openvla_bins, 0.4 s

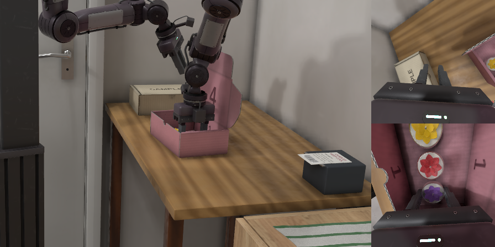R 19 59 1796, -6 96 28, 91 -6 41, 53. L -10 -184 2057, 38 82 44, -22 54 -81, 24. Base. Camera 581, 6 -96 -28

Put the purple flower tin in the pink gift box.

129 128 127 128 128 128 151 128 128 128 128 128 128 56 128 128 128
